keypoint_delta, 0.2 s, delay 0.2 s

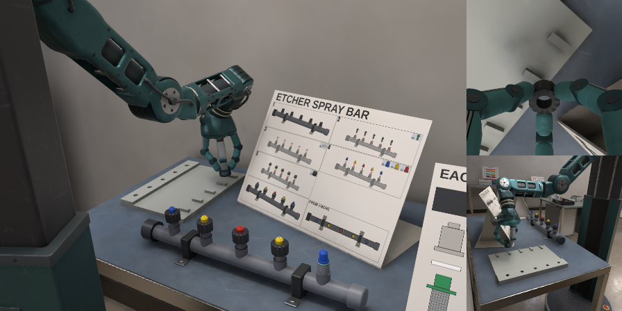R -54 489 1158, 7 100 0, 89 -7 -44, 25, tips 0 -21 152, 18 10 152, -19 11 151. Base. Camera 556, -2 37 93, 100 6 0

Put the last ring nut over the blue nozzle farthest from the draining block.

R516465407515498496480500494t500512495i485491492m513492493 B500500500
